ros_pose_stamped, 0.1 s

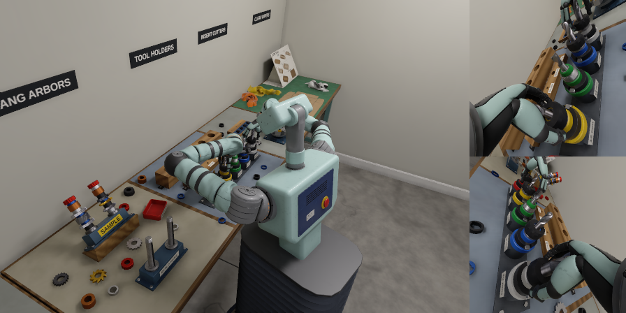R 554 -363 130, 0 0 -100, 47 89 0, 53, tips 12 6 105, 20 72 105, 6 72 105. L 471 -73 128, -1 -1 -100, -94 34 0, 54, tips 13 -6 105, 20 -72 106, 5 -72 106. Base. Camera -392 842 1002, 55 -63 -55, -72 -69 6
right_pose: {position: {x: 0.5535, y: -0.3633, z: 0.1298}, orientation: {x: 0.240, y: 0.971, z: -0.002, w: 0.002}}
right_gripper: {position: 0.0534}
right_thumb: {thumb_x: 0.0124, thumb_y: 0.0063, thumb_z: 0.1046}
right_index: {index_x: 0.0205, index_y: 0.0722, index_z: 0.1052}
right_middle: {middle_x: 0.0055, middle_y: 0.0723, middle_z: 0.1054}
left_pose: {position: {x: 0.4709, y: -0.0728, z: 0.1277}, orientation: {x: 0.576, y: -0.818, z: 0.000, w: 0.004}}
left_gripper: {position: 0.0536}
left_thumb: {thumb_x: 0.0128, thumb_y: -0.0059, thumb_z: 0.1045}
left_index: {index_x: 0.0203, index_y: -0.0718, index_z: 0.1057}
left_middle: {middle_x: 0.0052, middle_y: -0.0724, middle_z: 0.1056}
base: {forward: 0.0000, left: 0.0000, turn_left: 0.000}

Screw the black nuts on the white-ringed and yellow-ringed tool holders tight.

right_pose: {position: {x: 0.5537, y: -0.3636, z: 0.1289}, orientation: {x: 0.028, y: 1.000, z: -0.001, w: 0.001}}
right_gripper: {position: 0.0537}
right_thumb: {thumb_x: 0.0126, thumb_y: 0.0066, thumb_z: 0.1046}
right_index: {index_x: 0.0204, index_y: 0.0724, index_z: 0.1052}
right_middle: {middle_x: 0.0054, middle_y: 0.0726, middle_z: 0.1055}
left_pose: {position: {x: 0.4710, y: -0.0729, z: 0.1280}, orientation: {x: 0.742, y: -0.670, z: -0.004, w: 0.003}}
left_gripper: {position: 0.0537}
left_thumb: {thumb_x: 0.0126, thumb_y: -0.0060, thumb_z: 0.1045}
left_middle: {middle_x: 0.0053, middle_y: -0.0725, middle_z: 0.1057}
base: {forward: 0.0000, left: -0.0001, turn_left: 0.000}
